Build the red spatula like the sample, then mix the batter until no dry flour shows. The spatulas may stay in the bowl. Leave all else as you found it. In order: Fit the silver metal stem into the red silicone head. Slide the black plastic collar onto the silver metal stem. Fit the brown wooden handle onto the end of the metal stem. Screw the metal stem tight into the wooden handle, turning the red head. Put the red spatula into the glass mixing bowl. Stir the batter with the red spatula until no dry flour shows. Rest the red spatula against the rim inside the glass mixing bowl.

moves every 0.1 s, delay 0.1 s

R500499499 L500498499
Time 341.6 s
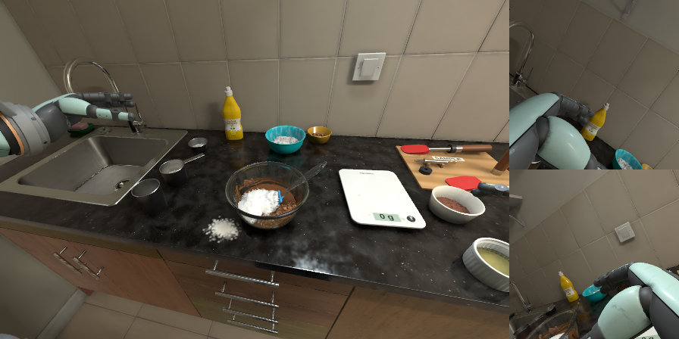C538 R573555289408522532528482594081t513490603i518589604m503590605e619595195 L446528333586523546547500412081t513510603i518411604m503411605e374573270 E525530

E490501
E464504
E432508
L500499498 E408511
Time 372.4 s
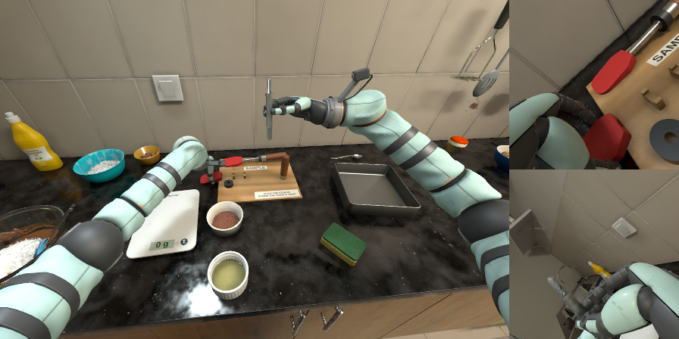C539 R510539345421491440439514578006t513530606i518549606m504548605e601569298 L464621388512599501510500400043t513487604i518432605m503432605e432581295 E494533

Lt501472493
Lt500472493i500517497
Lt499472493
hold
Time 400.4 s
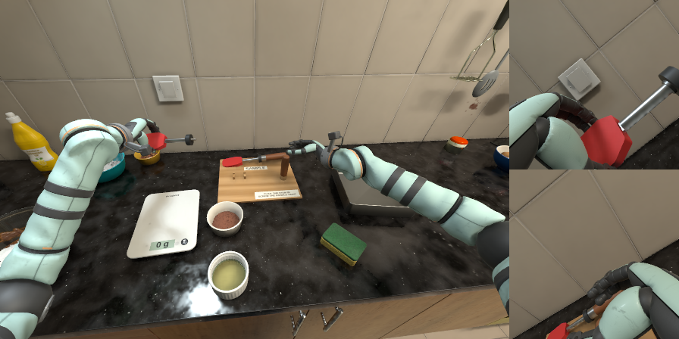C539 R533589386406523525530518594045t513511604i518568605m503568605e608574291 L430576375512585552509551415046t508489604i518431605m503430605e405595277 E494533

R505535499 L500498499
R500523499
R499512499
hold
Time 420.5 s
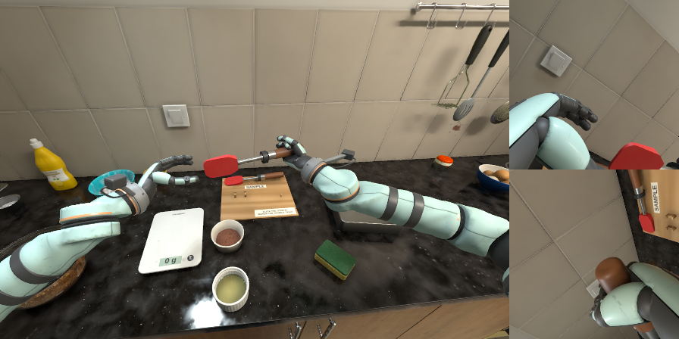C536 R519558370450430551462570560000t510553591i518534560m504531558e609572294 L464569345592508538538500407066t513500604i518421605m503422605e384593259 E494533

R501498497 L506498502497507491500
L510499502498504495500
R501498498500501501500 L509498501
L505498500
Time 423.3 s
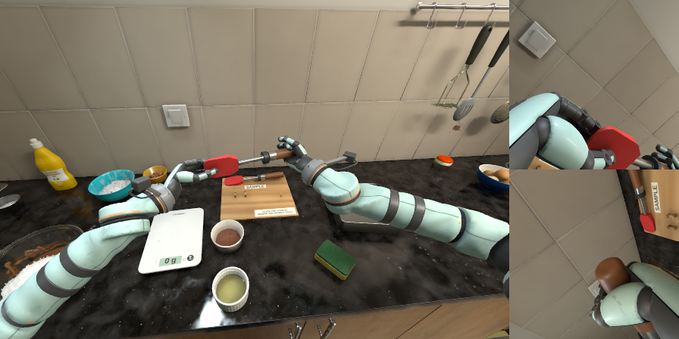C536 R519558369452429551462570561000t510553591i518534560m504531558e609573293 L476570347595496531531499405008t513475604i518453605m503455605e394602264 E494533

Lt500495500i500504500
Lt500493498i500504498m501503498
L501499499t502477490i499513493m501508494
Lt505465480i498522487m501513491
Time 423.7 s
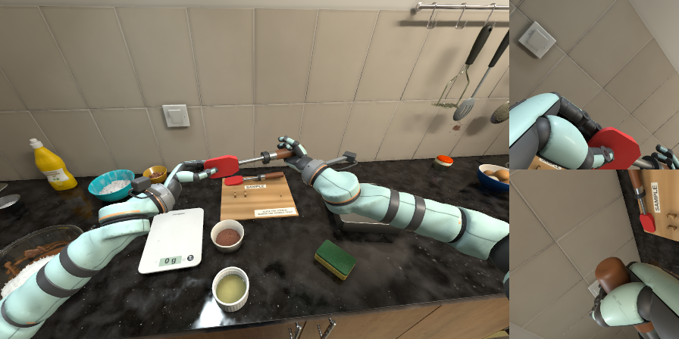C536 R519558369452429551462570561000t510553591i518534560m504531558e609573293 L476570347595496531531499405003t513472604i518457605m504457606e394602264 E494533

L501498499t505463477i497523486m501515491
Lt505463477i496523486m501516491
Li497524485
hold
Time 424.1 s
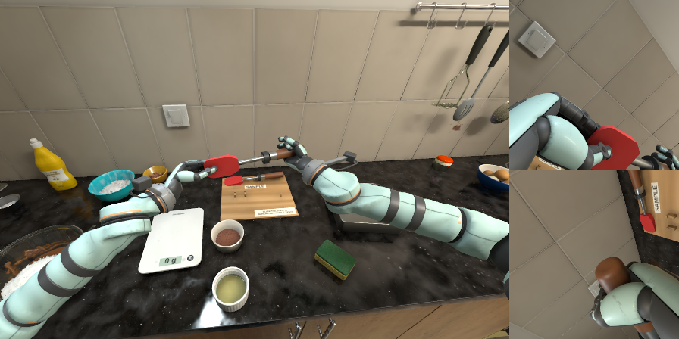C536 R519558369451429551462570561000t510553591i518534560m504531558e609573293 L476570348595496531531499405000t513470604i518457604m503458605e395602264 E494533

L500499499501500500500
L501499499509500502500
L501498499520499506500
L501498499534498511500
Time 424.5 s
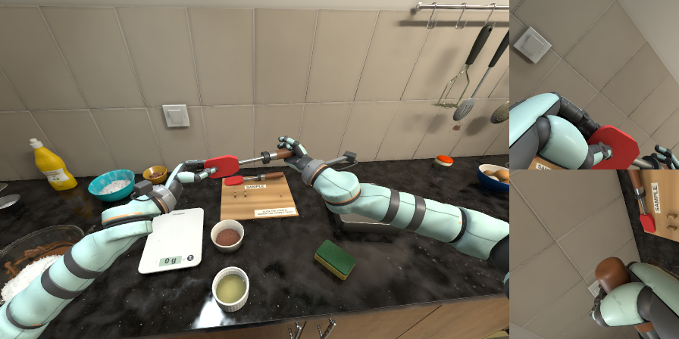C536 R519558369451429551462570561000t510553591i518534560m504531558e610573293 L476570348595495531531509405000t514470604i518458604m503459605e395603264 E494533

L501498499545498515500
L501499499550498516500
L501499499552498516500
R499498499 L501500499552498517500e527508514
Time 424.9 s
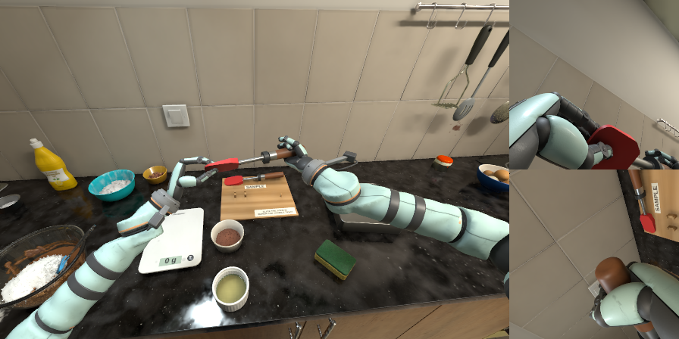C536 R519558369451429551462570561000t510553591i518534560m504531558e610573293 L476569348595495531525572435000t514470604i518458604m503459605e402611261 E494533

L502500499552497517500
L502499499552497517500
L501498499552498517500
L501498499552498517500
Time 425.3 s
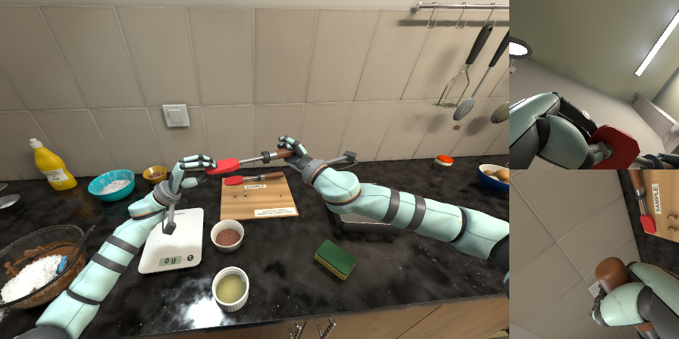C536 R519558369451429551463570561000t510553591i518534560m504531558e609573293 L476570348595496532502600509000t514470604i518457604m503459605e412611269 E494533

L501498499551498517500
L501498499551498517500
L501498499552498518500
L500497499552497518500
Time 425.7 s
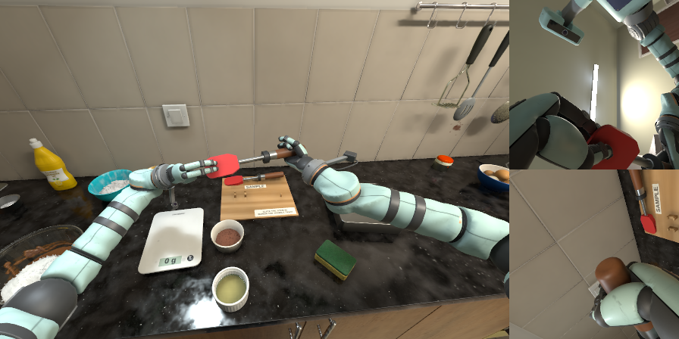C536 R519558369451429551463570561000t510553591i518534560m504531558e610573293 L477570347595495531479562575000t514470604i518457604m503459605e412597283 E494533

L500497499552497517500
L501497499552498517500
L501497499552498518500
L500498499552497518500
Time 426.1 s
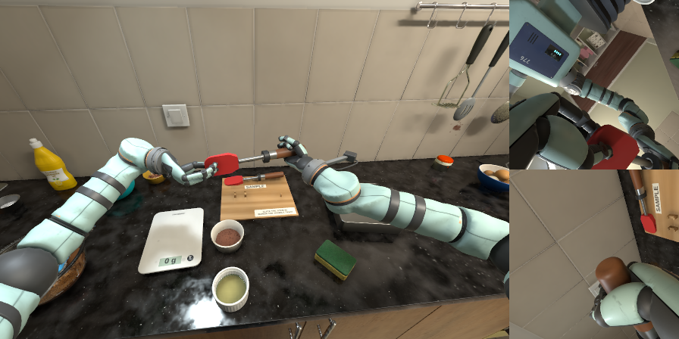C536 R519558369451429551463570561000t510553591i518534560m504531558e609573293 L477570347595495531469484594000t514470604i518457604m503459605e407583289 E494533

L500498499552497517500
L501497499552498517500
L501497499551498517500e483494489
L501497499551497517500
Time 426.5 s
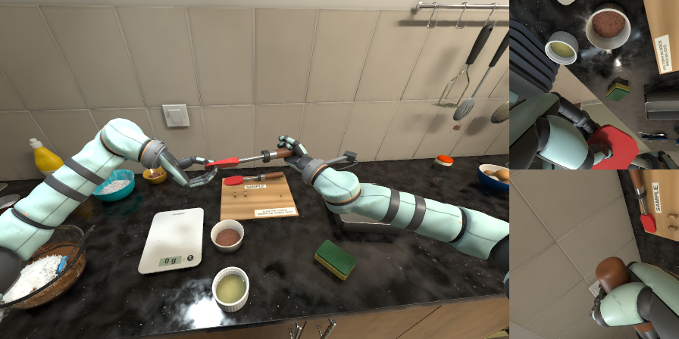C536 R519558369452429551462570561000t510553591i518534560m504531558e610573293 L477570348595495531480416550000t514470604i518457604m503459605e398576286 E494533

L501498499551497517500
L501498498552498517500
L501498498551498516500e488510484
L501497499551497516500t503464477m501514491
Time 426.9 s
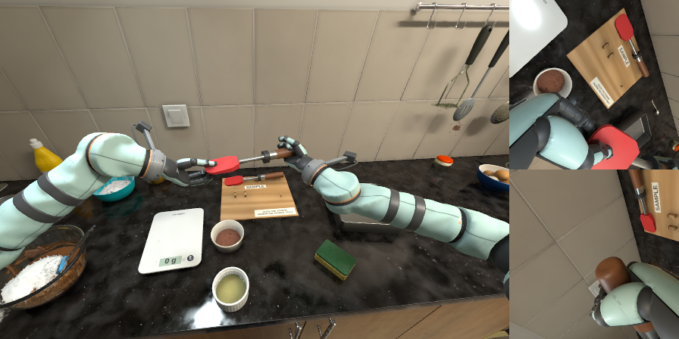C536 R519558369452429551462570561000t510553591i518534560m504531558e609573293 L476570348595496531505403474000t514470604i518457604m503459605e390576279 E494533

L501497499551497516500
L502498499552498516500e500528484
L502498498552498516500
L503498498551499515500e527563478
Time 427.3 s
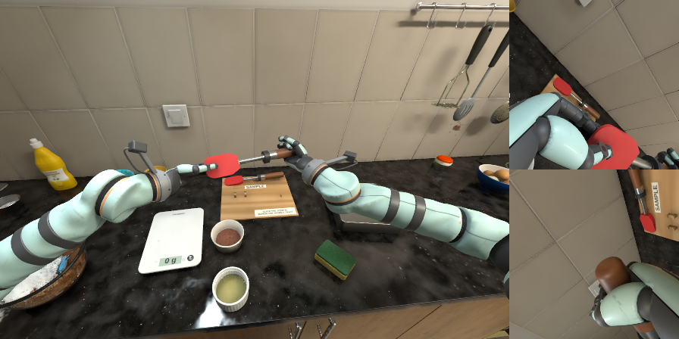C536 R519558369451429551462570561000t510553591i518534560m504531558e610573293 L477570348595496531526454415000t514470604i518457604m504459605e387584272 E494533

L502499498550498515500e543575474
L501500499550496515500e540557477
L501500500551497515500e525529488
L501500500551498515500
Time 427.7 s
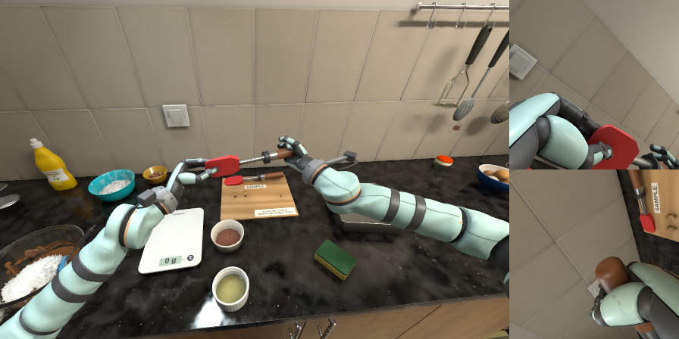C536 R519558369451429551462570561000t510553591i518534560m504531558e610573293 L477569347595497530530532410000t514470604i518457604m504459605e399608262 E494533

L501500500551497515500e494485515
L501500500552497516500e488470526
L500499501552497516500e491463533
L500499500551498516500e499464535
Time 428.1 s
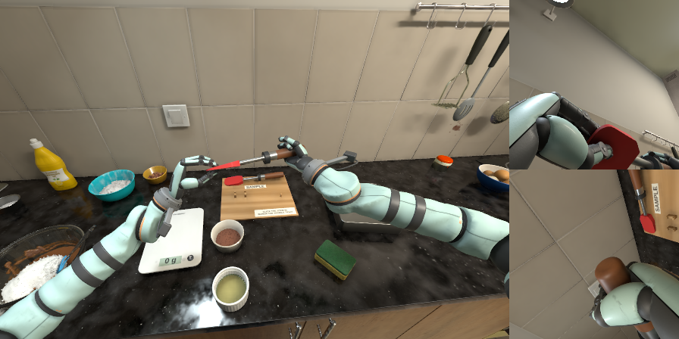C536 R520558369451429551463570561000t510553591i518534560m504531558e610573293 L477570348595496532516592463000t514470604i518457604m504459605e398604267 E494533

L501499500551498517500e506467534
L501499500551498517500e510467532
L501498500551498517500e511465530
L501498500551498517500e510463527
